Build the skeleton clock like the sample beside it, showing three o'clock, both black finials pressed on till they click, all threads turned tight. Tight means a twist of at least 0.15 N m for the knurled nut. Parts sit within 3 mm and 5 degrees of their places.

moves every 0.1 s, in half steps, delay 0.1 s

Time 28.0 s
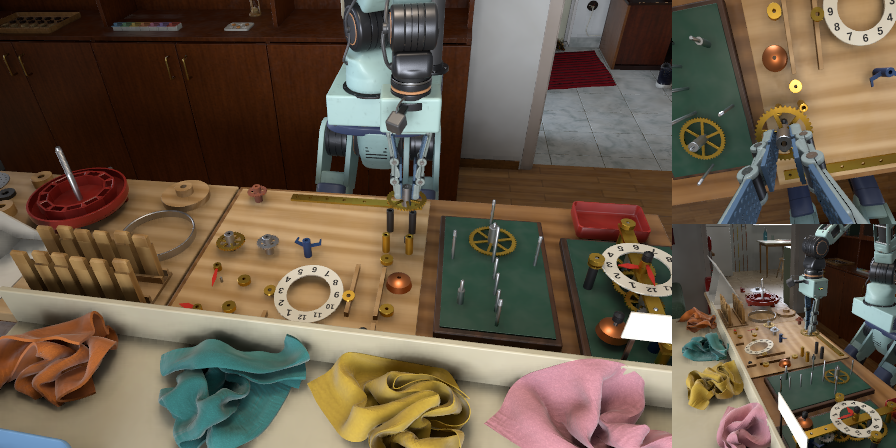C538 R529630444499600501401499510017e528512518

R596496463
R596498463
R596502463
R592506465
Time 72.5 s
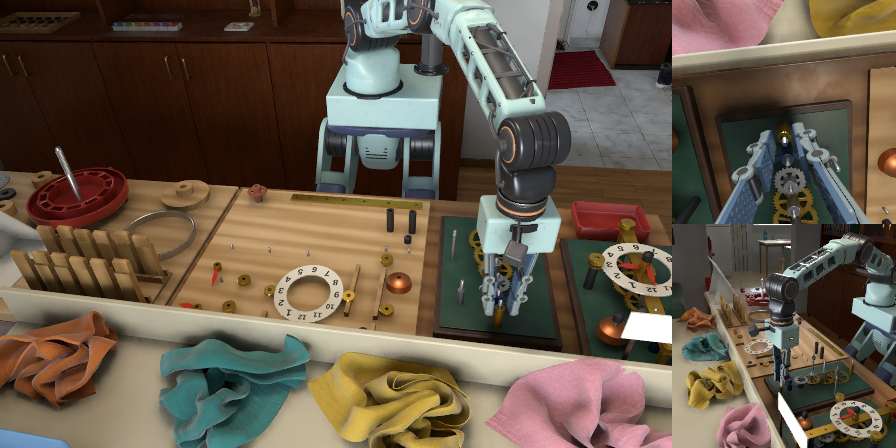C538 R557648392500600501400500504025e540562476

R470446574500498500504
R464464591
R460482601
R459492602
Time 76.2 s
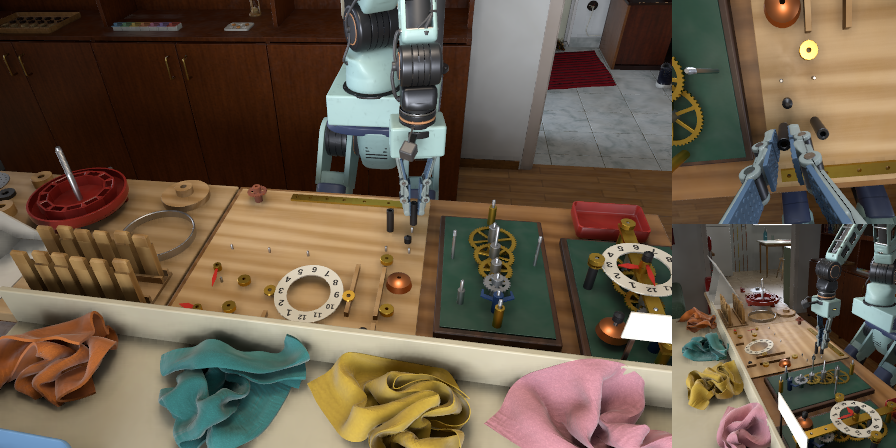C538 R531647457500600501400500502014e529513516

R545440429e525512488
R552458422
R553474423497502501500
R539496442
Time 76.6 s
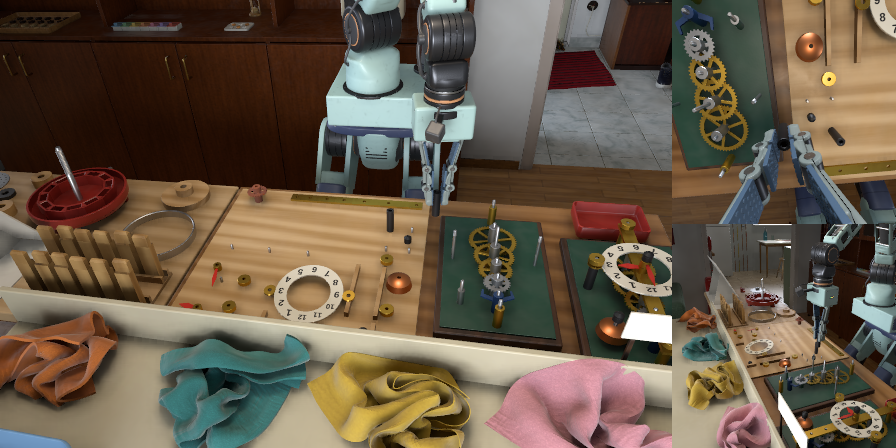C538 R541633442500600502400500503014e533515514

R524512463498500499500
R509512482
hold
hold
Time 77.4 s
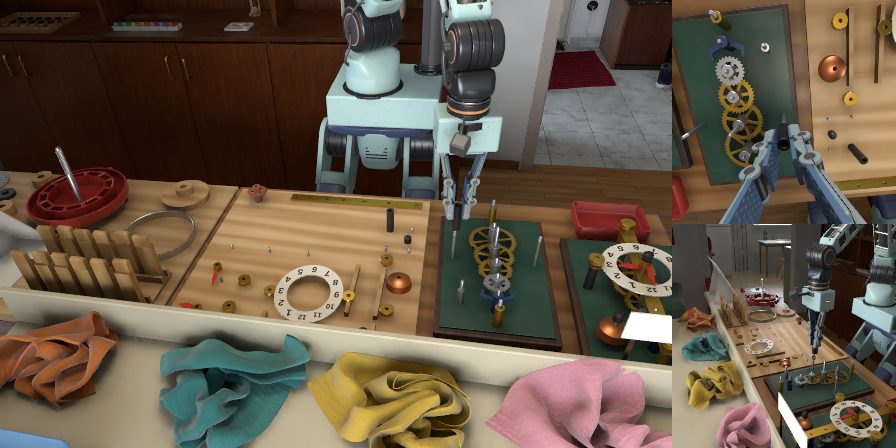C538 R547634433500600501400500504014e537519508

R499518502
R500532500
R500544500
R500552500
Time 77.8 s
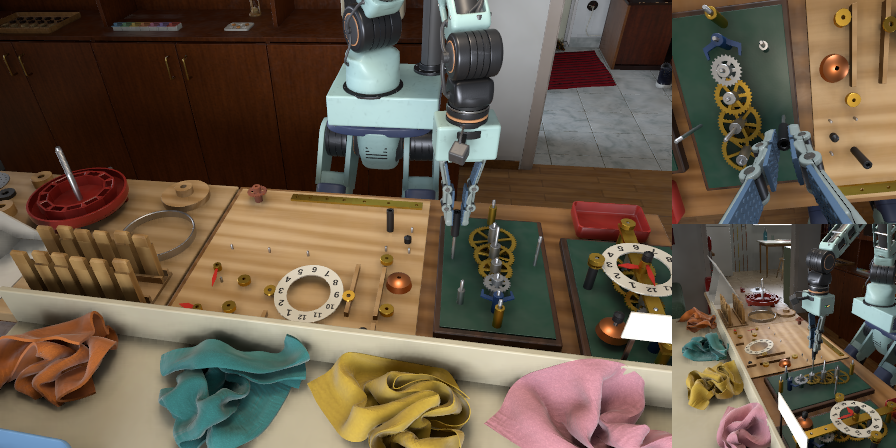C538 R547637434500600501400500504014e537521506

R500552500
R500542500
R500530500
R500514500
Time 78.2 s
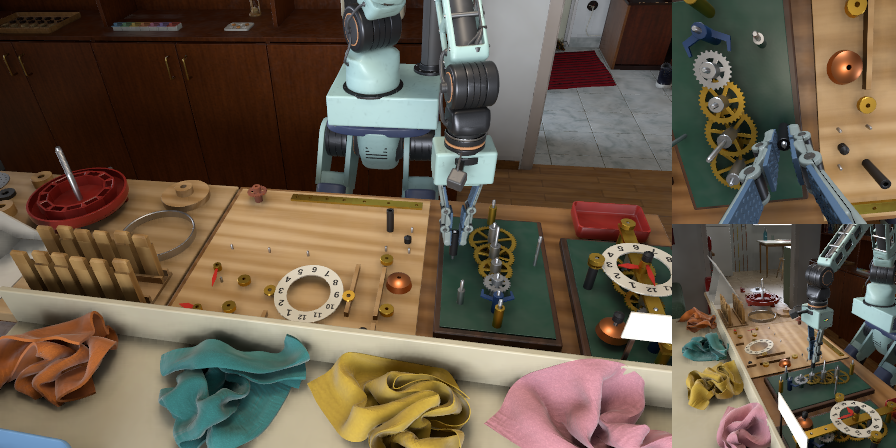C538 R547650434500600501400500504014e539525501

hold
hold
hold
hold
R500500500500502500511
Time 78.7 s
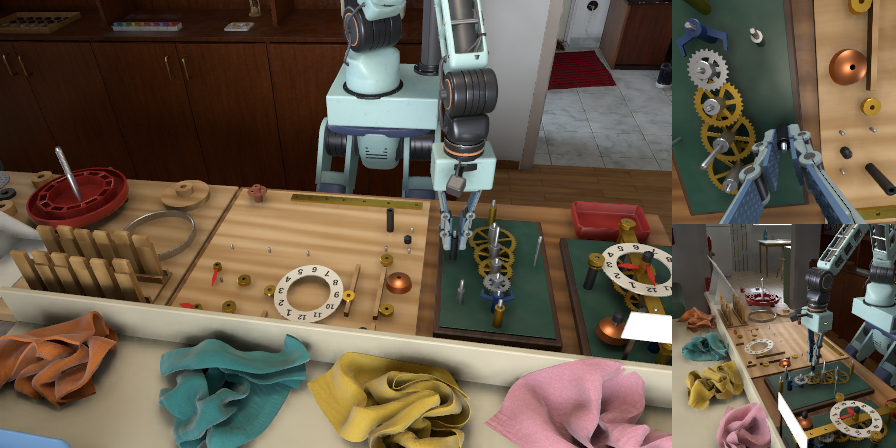C538 R547651434500600501400500504014e539526500

hold
R500500500500500500500
hold
R500488500
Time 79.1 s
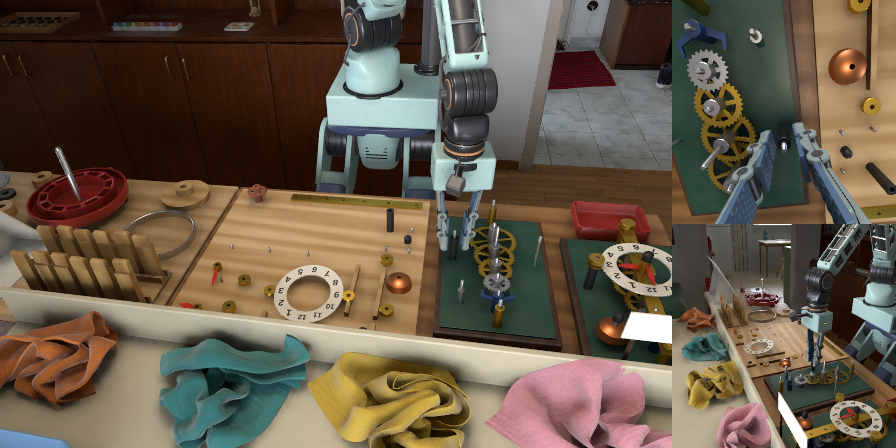C538 R547651434500600501400500505025e539526500

R500468500
R492448509
R480436523
R462446540500500500504
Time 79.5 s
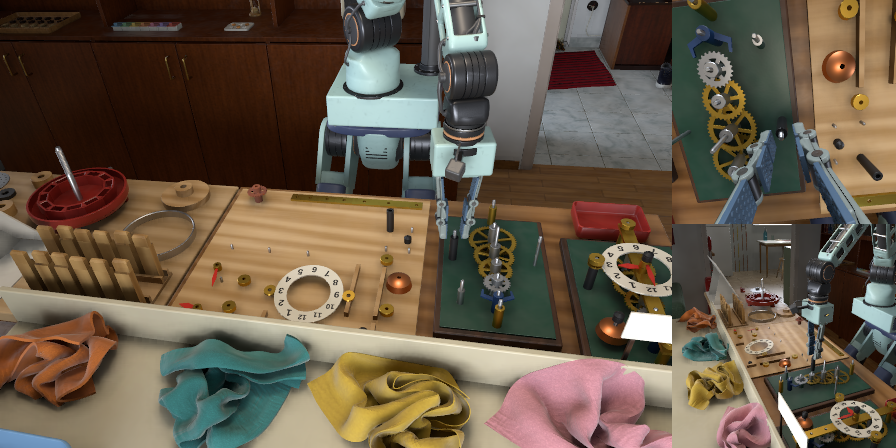C538 R545643435500600501400500505025e538523504

R444470556500498500500
R434494567
R435506570
R437516566
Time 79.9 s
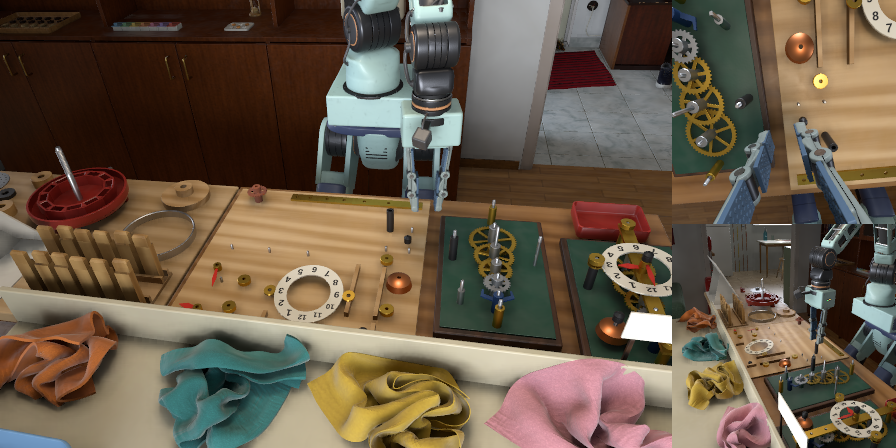C538 R535638446500600500400500504029e531514515

R438526565502498501500
R449532552
R466534533
R485528516
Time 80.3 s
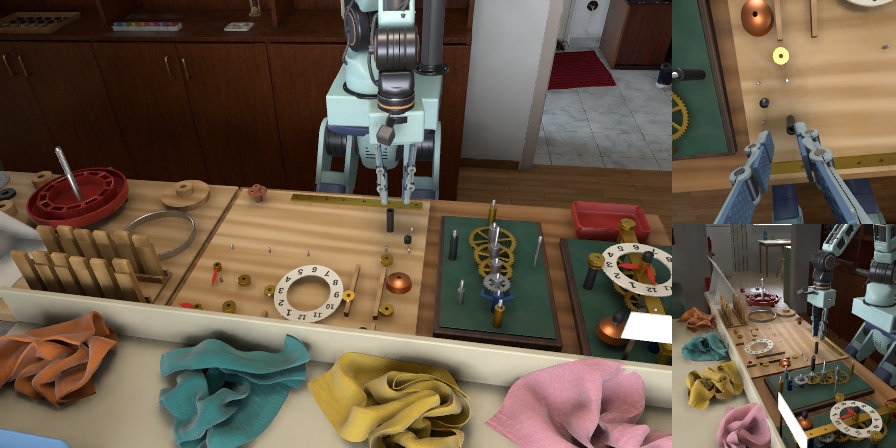C538 R521644460500600500400500503029e525510521

R494514506
hold
hold
hold
R499512497
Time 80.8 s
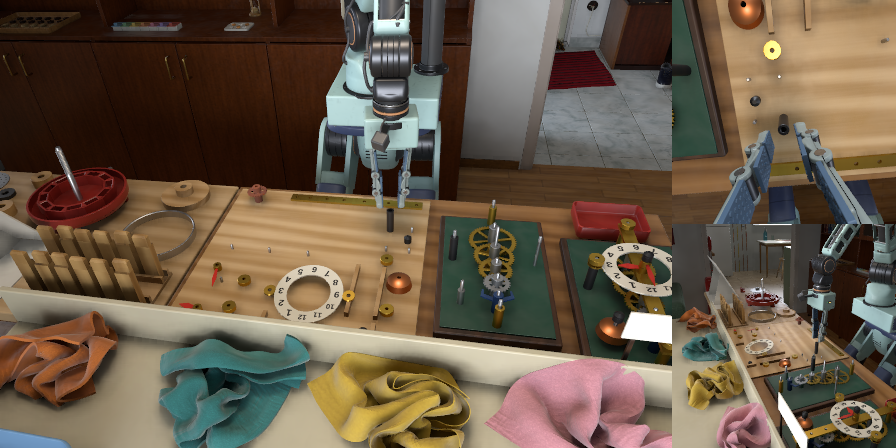C538 R520646462500600501400500503029e524511519

R497524493
R499532494
R499532497
R500524500
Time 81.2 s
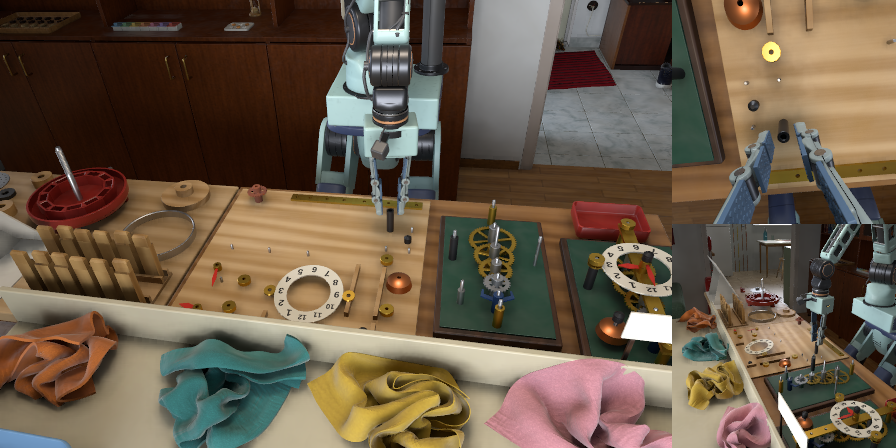C538 R519651461500600501400500503029e525513515

R500516500
R500508500
hold
R500500500
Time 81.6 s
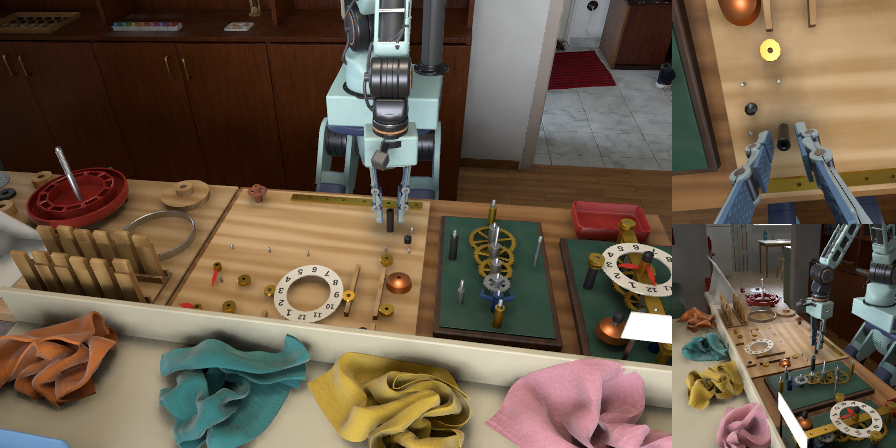C538 R519655460500600501400500503029e525514512

R500500500500500500479
hold
hold
hold
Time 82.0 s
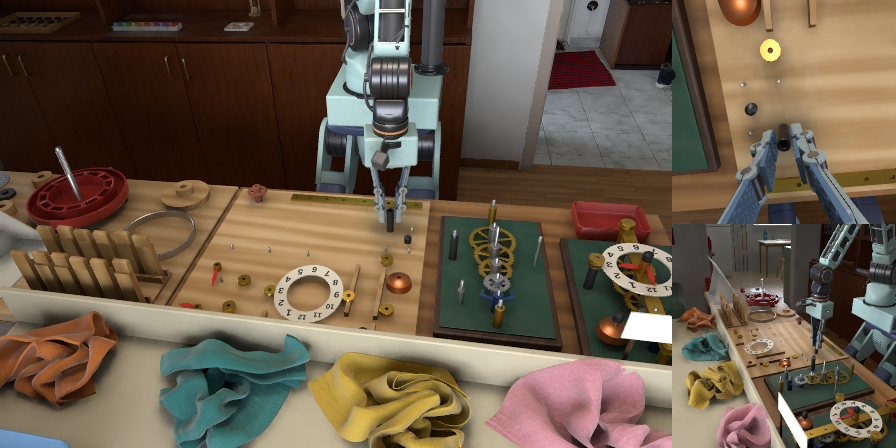C538 R519655460500600501400500503019e525514512

hold
hold
R500490500
R500474500
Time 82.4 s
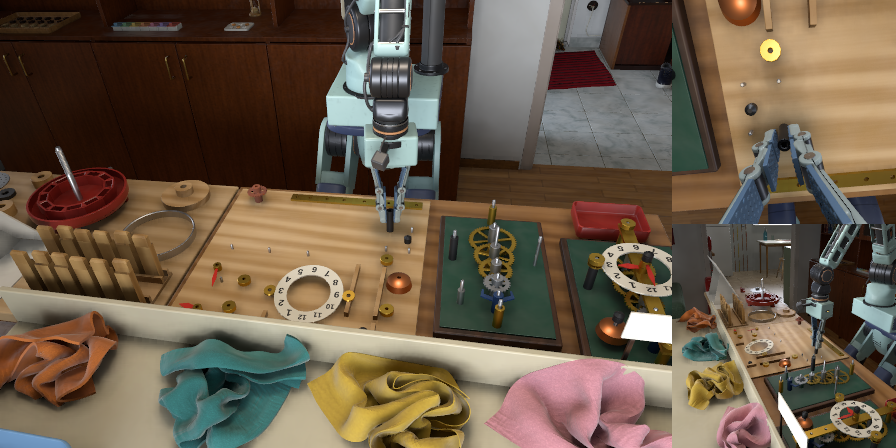C538 R519655461500600501400500503014e525514512

R511454495
R529436485
R549428473500498500500
R567436463
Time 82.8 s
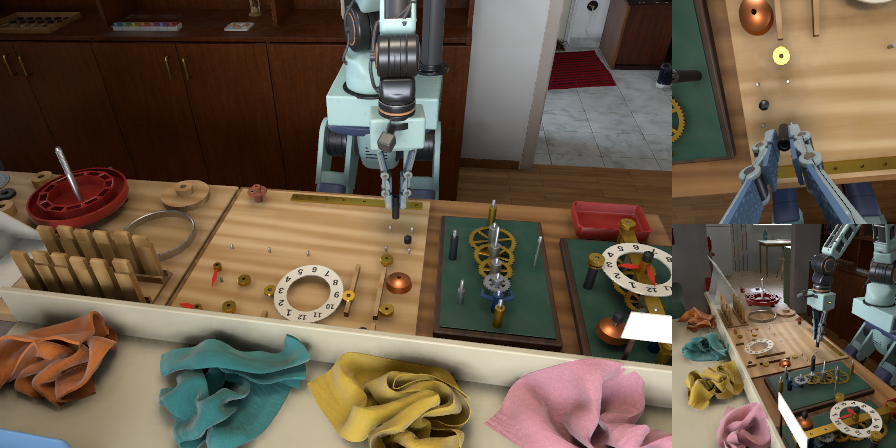C538 R524643458500600500400500503014e525511519

R579450456
R587460455e535510490
R589468453
R590472451500498500500
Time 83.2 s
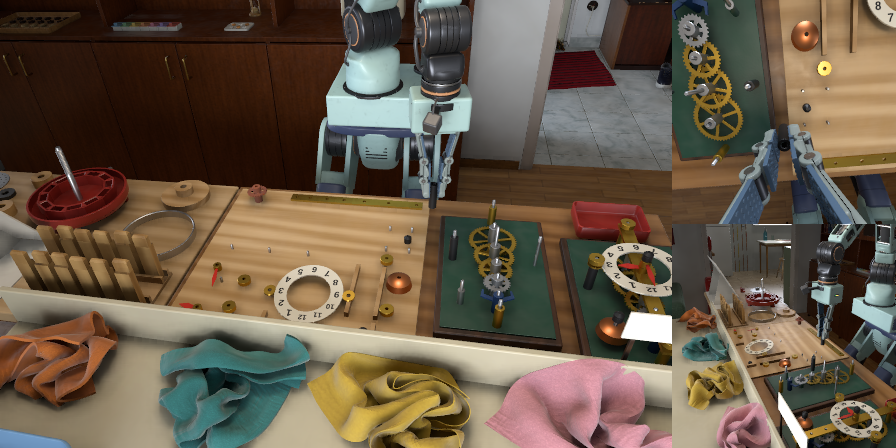C538 R541632449500600501400500502014e531511520

R588478450
R592482451
R592488451
R591494450498498499500
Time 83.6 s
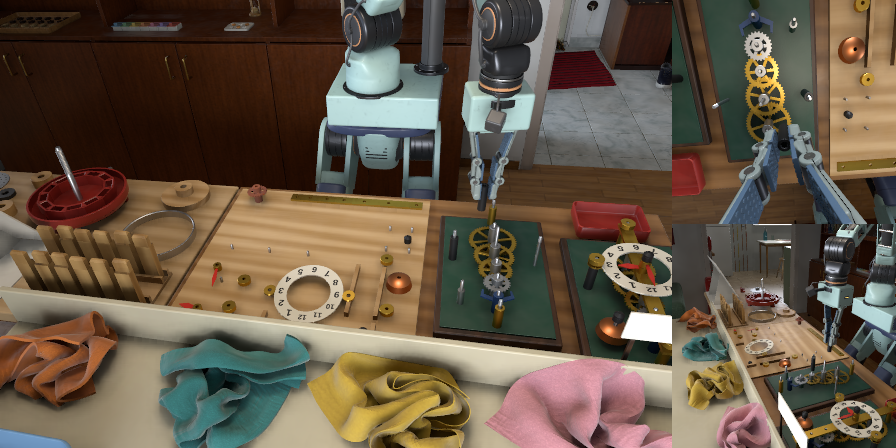C538 R561628438499600501400499501014e539517513

R590502451
R585512455
R563522467
R531532482
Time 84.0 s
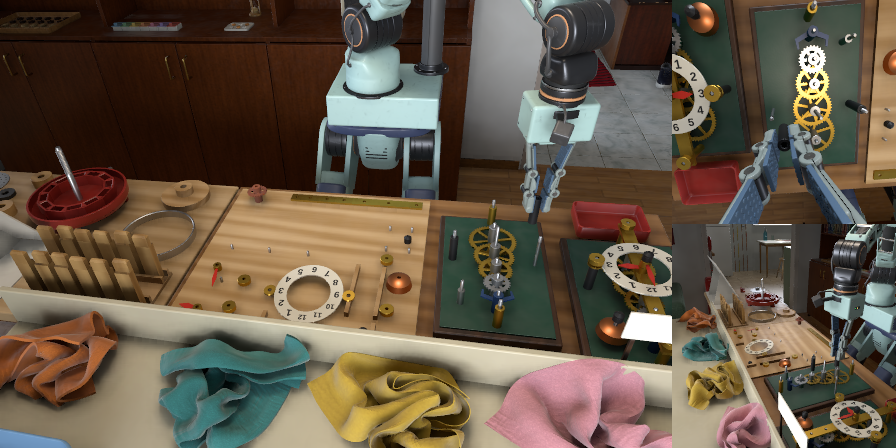C538 R580629428499600501400499500014e549527504

R509528494
R500514500
hold
hold
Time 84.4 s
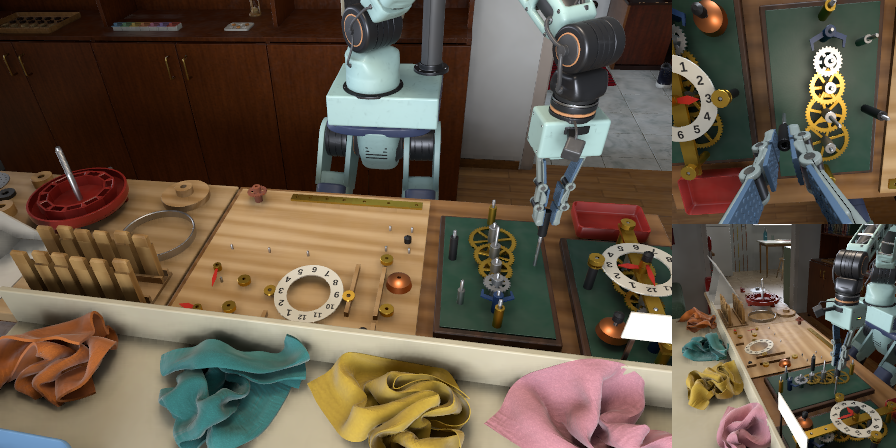C538 R583634426500600501400500500014e552531501

hold
R498504499500498500500
R497510498
R498514499
R500518500
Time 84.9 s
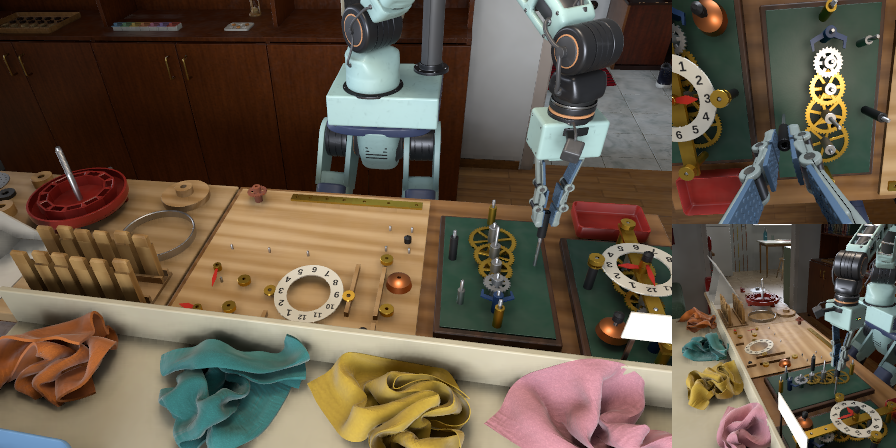C538 R582635426500600501400500499014e551531501

R500532500
R500546500
R498552499
R500552500
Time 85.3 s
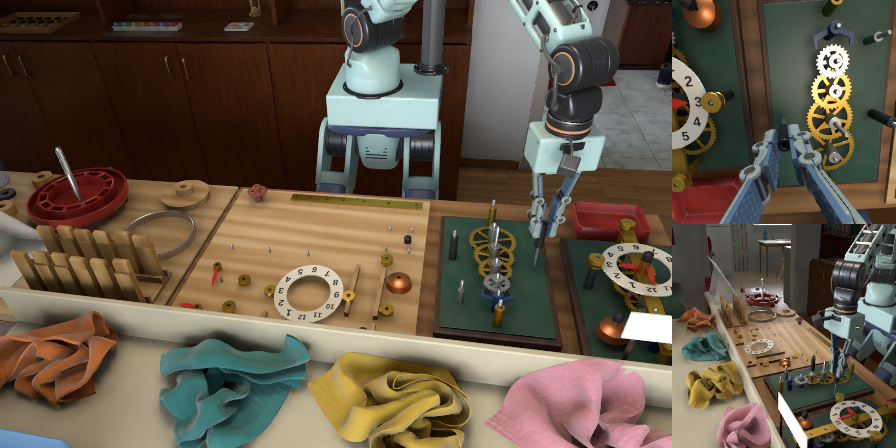C538 R582642426500600501400500499013e552534499

R500542500
R500530500
R498514499498500499500e507506500
R498504499
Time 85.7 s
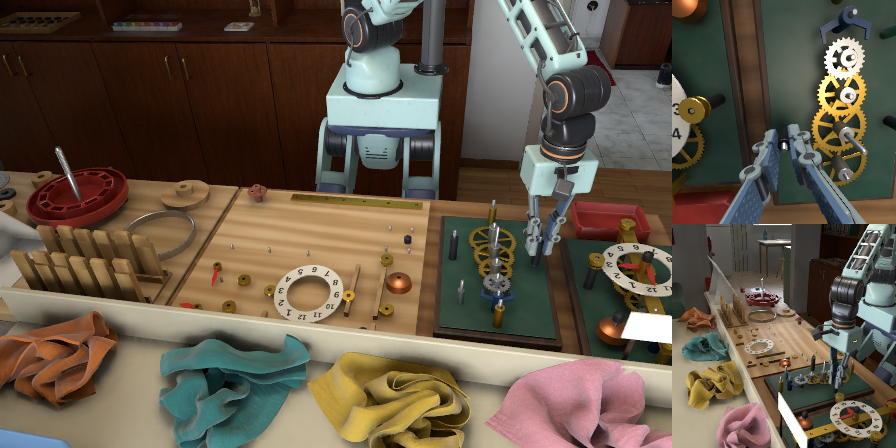C538 R582651426500600501400500500013e554537496

R498500499500500500500
hold
hold
R498500499500500500512
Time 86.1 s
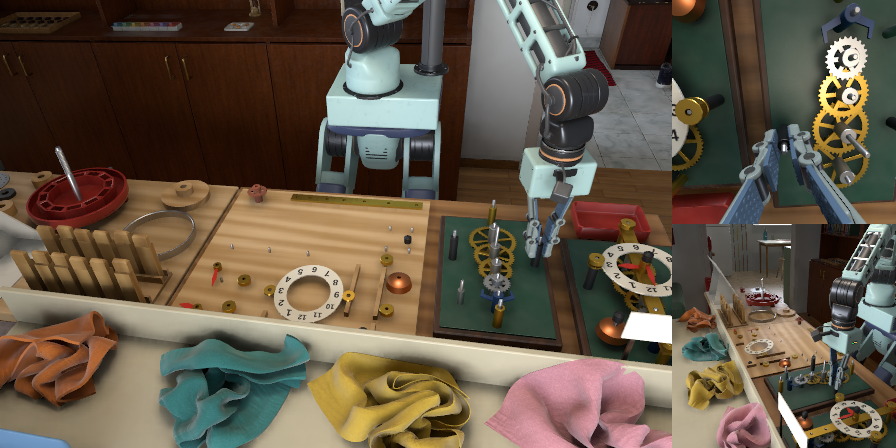C538 R582652426500600501400500500013e554538496

hold
hold
hold
R502496501
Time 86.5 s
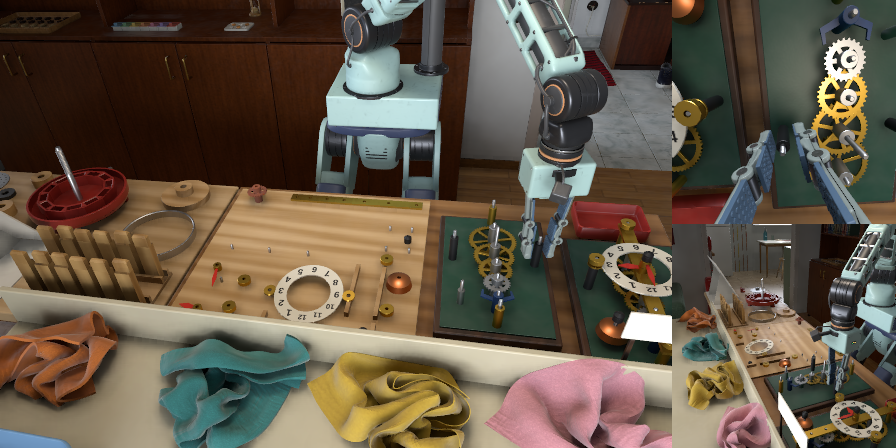C538 R582652426500600501400500500025e554538496

R502474501
R499446502500502500500
R489426509500508500500
R474422521500516500511
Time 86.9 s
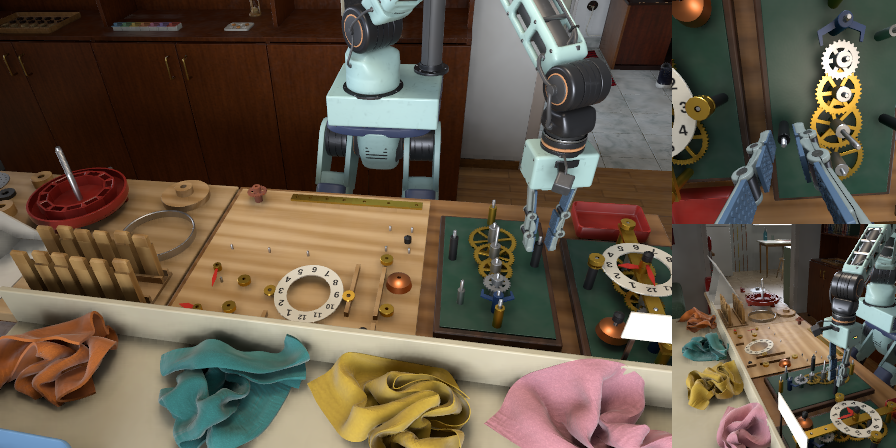C538 R582648426500600501400500500025e553535498

R448444540500532500500
R424474558502548501500
R414496565502554501500
R414504565502556501500
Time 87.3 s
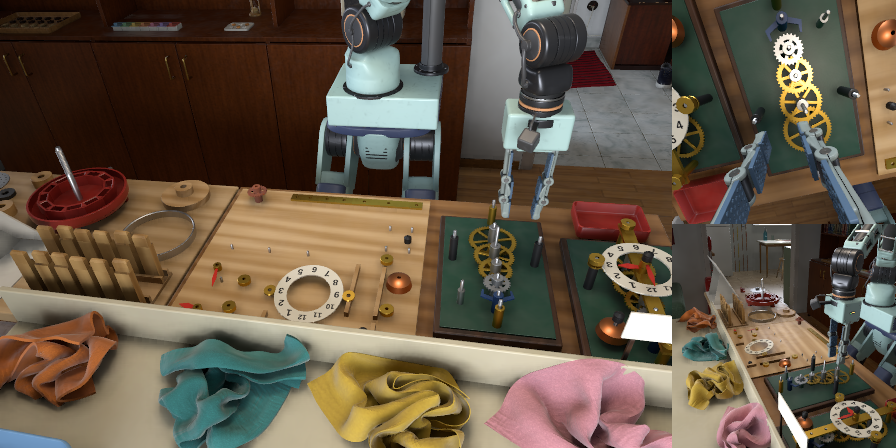C538 R571634434500600500403500524036e547523508

R413508567502556501500
R414512565502554501500
R417514565502554501500
R415516564502554501500
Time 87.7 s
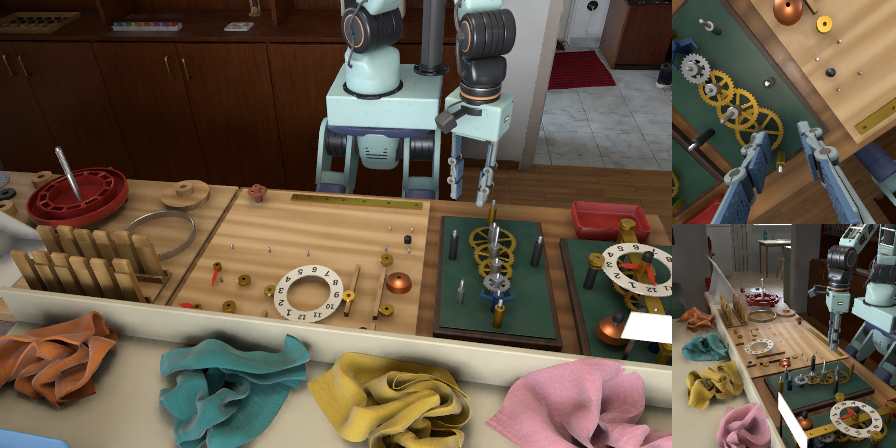C538 R554635447501600500418500557036e540514519

R415518564502554501500
R415520564502554501500
R417524565502554501500
R418526563501552503500
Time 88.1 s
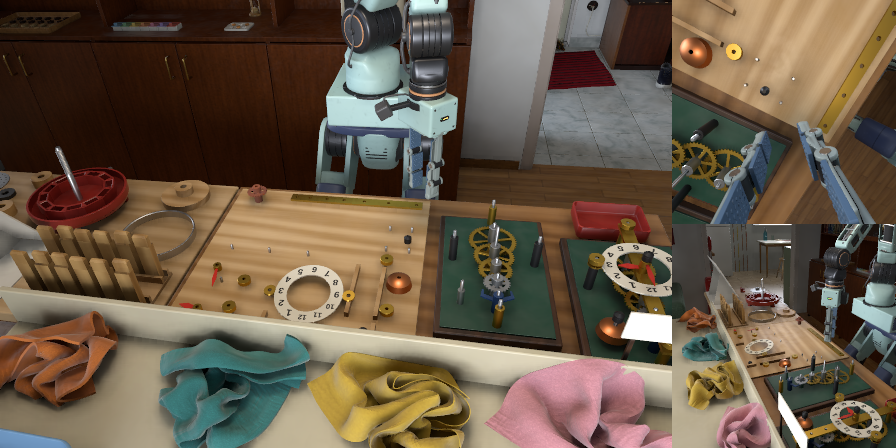C538 R533639463501600500453500588036e533509527

R416528562501552503500e484492513
R416532562502552501500
R422540561502550501500
R428544555502546501500
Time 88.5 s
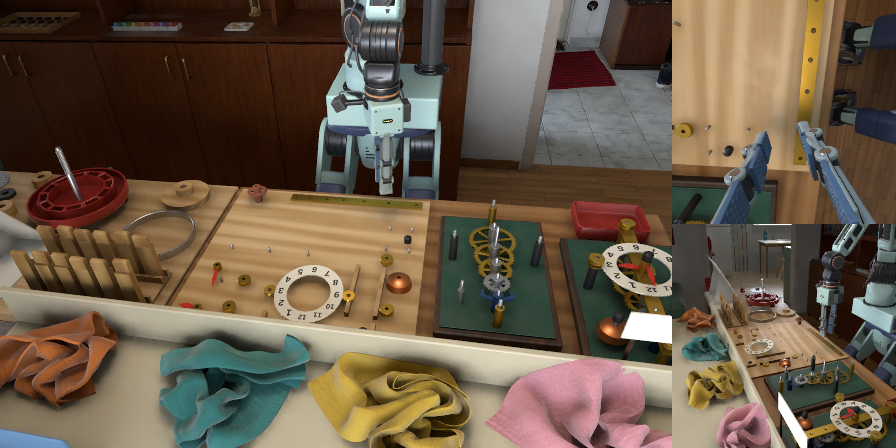C538 R515646477501600500492500600036e528507530

R446546539502534501500
R467542524501520503500
R485526512501510503500
R495508504
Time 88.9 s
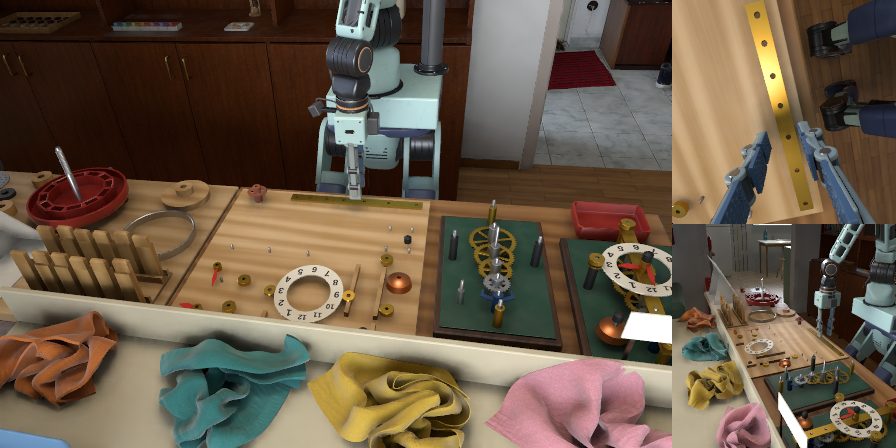C538 R503655486501600501519499598036e525509523

hold
hold
R500514500
R500528500
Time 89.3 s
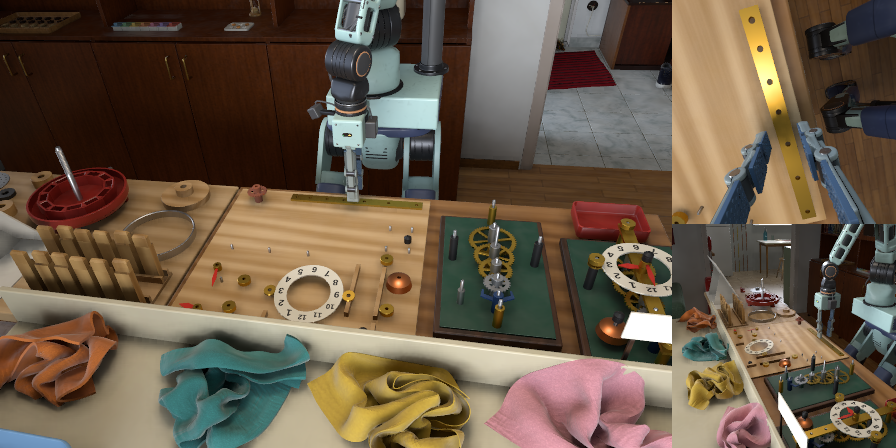C538 R502656487500600501520499598036e525510522

R498530499
R500522500498500499475
R500510500
R501504503
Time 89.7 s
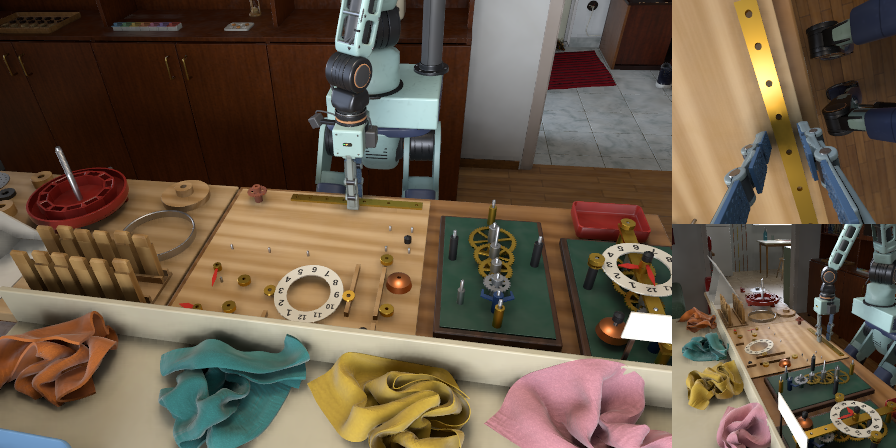C538 R502662487500600501520499598036e524512516

hold
hold
hold
R500502500
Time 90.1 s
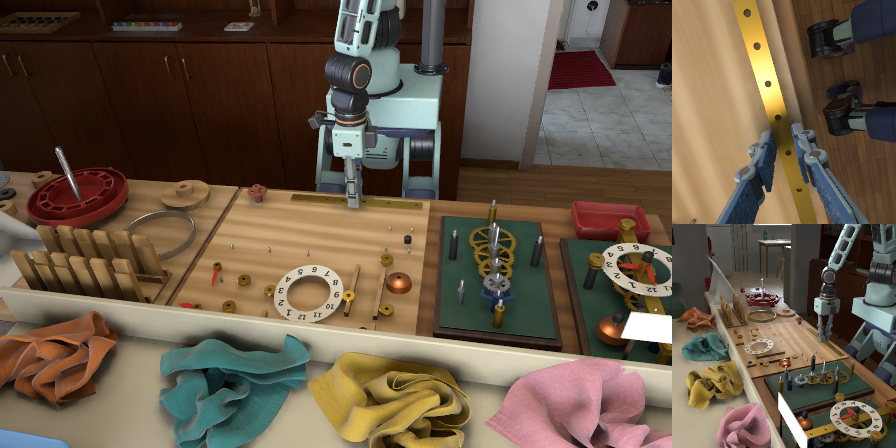C538 R502662487500600500520500598022e523512516

R502490497500498500500
R502478489500492500500
R506466468501478498500
R512462448502466497500
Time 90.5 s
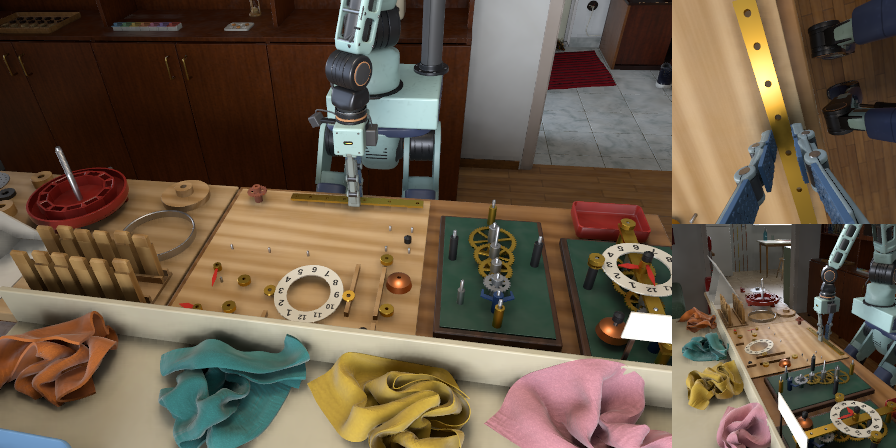C538 R502660486500600500517500598021e524511518

R515472431502454497500
R517486423501448496500
R518496418501446496500
R517502420499446494500
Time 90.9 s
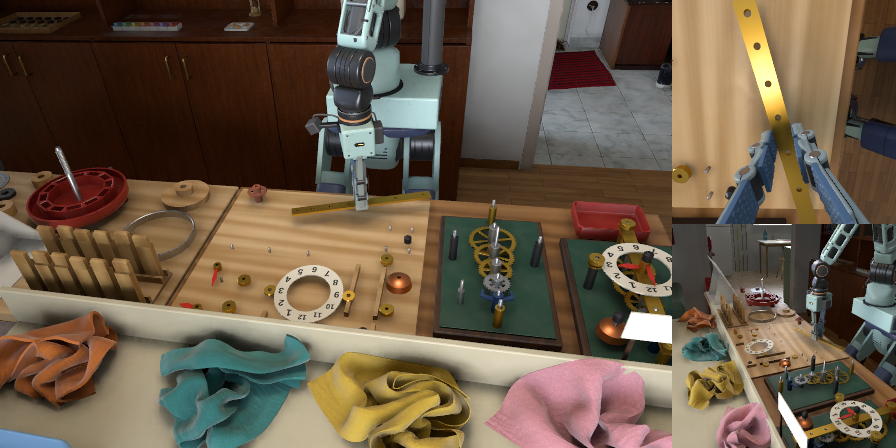C538 R506654472503600503484498599021e525513516

R515512426498450496500
R514520439498460496500
R508522462498474496500
R504522483498488499510
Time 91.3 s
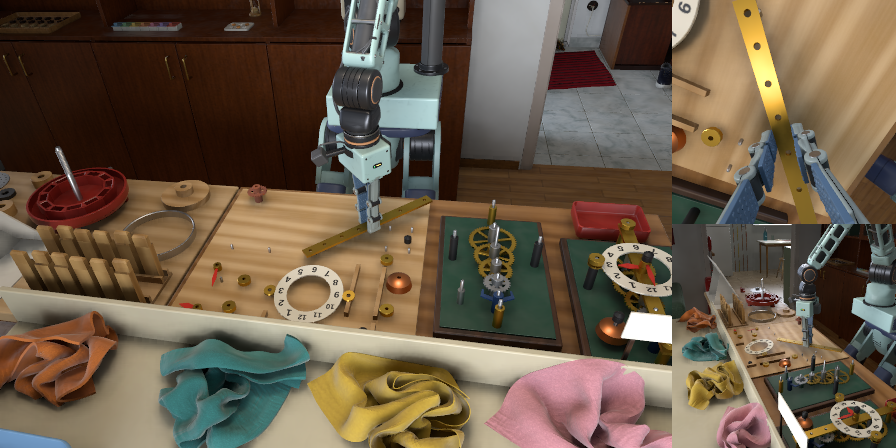C538 R509657456505600504449499586021e524519505

R501512496
R503504499498500499500
hold
R499500502
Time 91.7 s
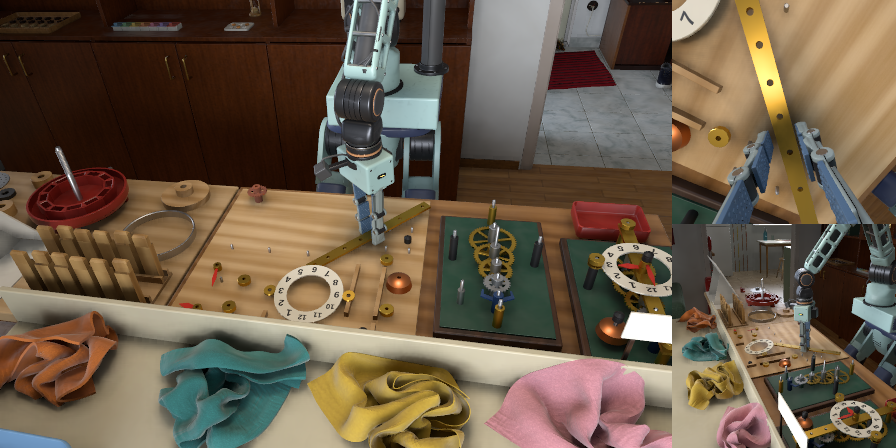C538 R510660454505600504444500583032e524521502

hold
hold
R497504501
R496508502502502501480
hold
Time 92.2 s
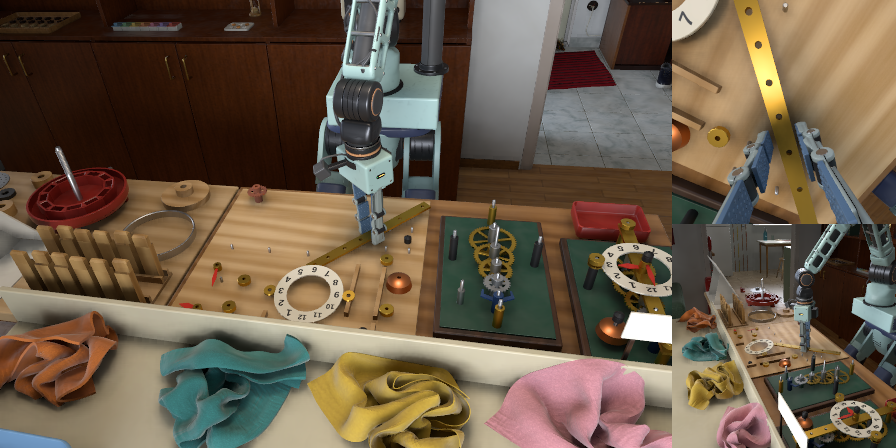C538 R510660454506600504445500583032e523521502

R500502500500500500500
hold
hold
hold
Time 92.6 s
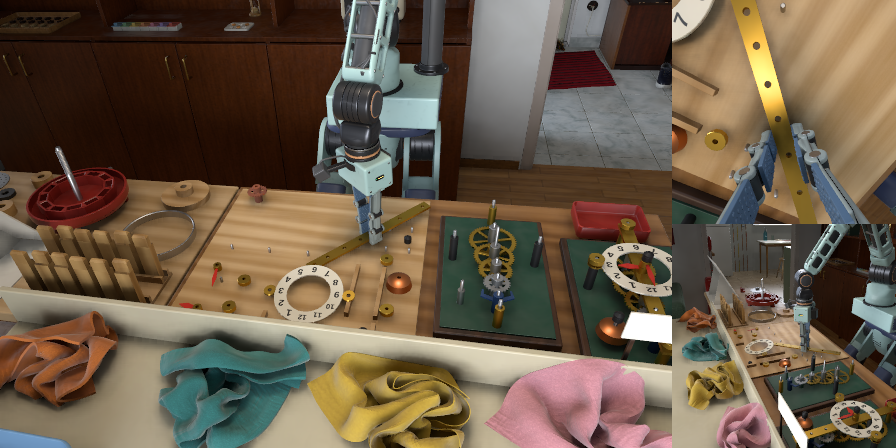C538 R509661454505600504445500584021e524521501

R500496500
R502482501
R504464498500498500500
R518440490499492502500
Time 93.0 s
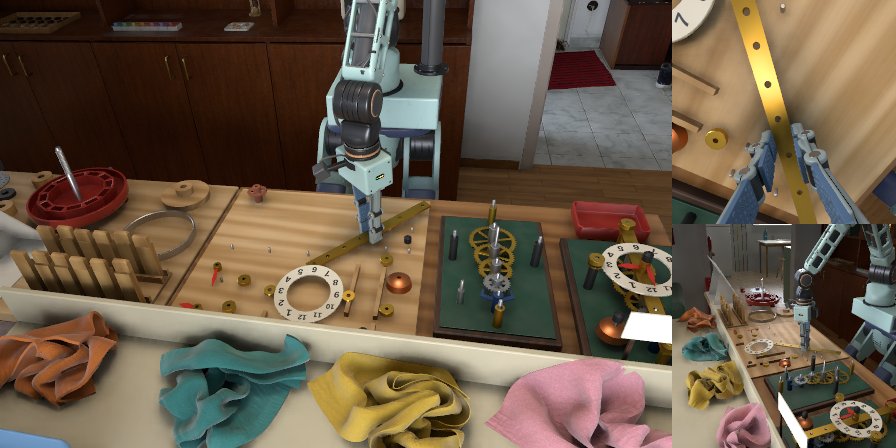C538 R509661454505600504445499584021e524521502

R537426481499484502500
R557426468497476501500
R571438461497470501500
R582452456497466501500
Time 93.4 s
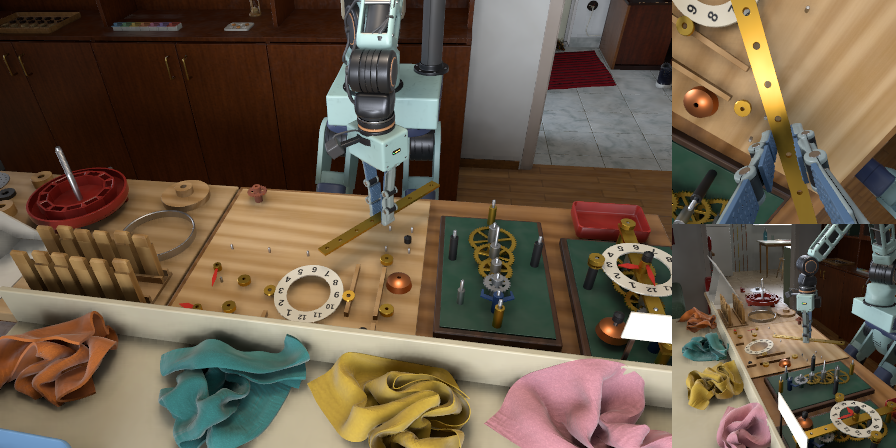C538 R517645450504600503436500577021e527516510

R589462453497464501500e534508496
R590470451497464501500
R591476450497462501500
R592482451497462501500
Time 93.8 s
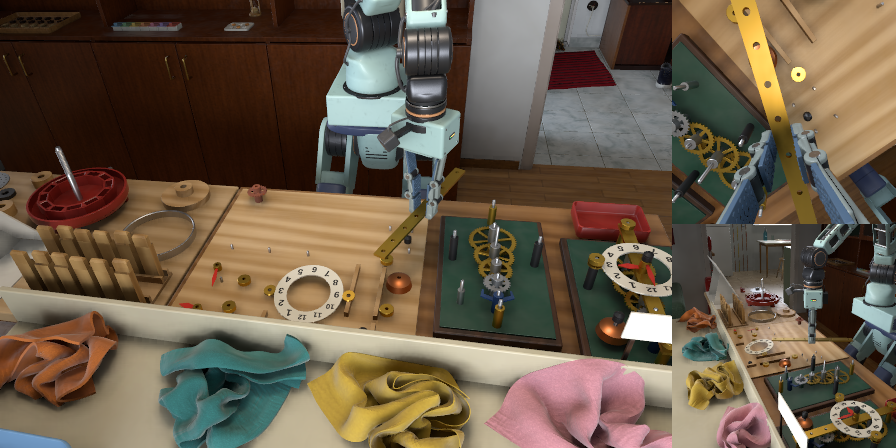C538 R535637440502600503418500557021e533517510

R591488452497462501500
R589498453497464501500
R579508456497466501500
R555518471497476501500
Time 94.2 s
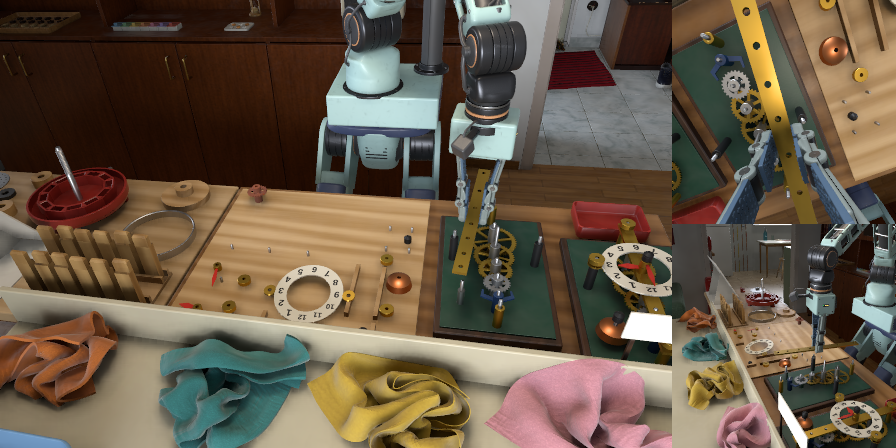C538 R553634431501600502406500534021e540523504

R530522484496488499500
R511514495
hold
hold
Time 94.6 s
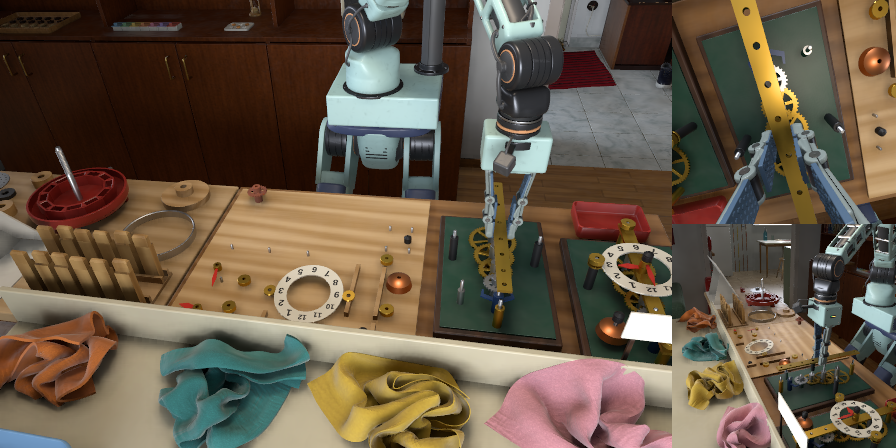C538 R564638425500600500402500519021e544528500

R498498499
hold
R498504499503500499500
R498508499
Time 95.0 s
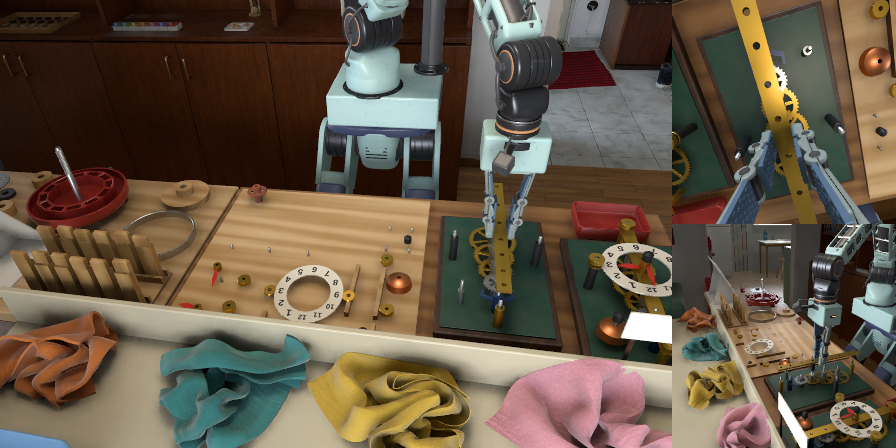C538 R564638425500600500402500519021e544528500

R498514499
R500516500
R500522500
R500524500
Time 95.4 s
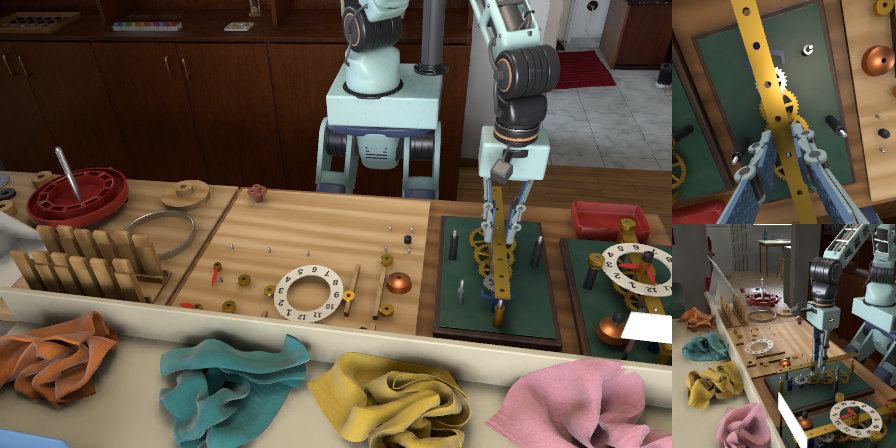C538 R563641425500600501402500519021e544529498

R500520500
R500512500
R500512500
R500514500
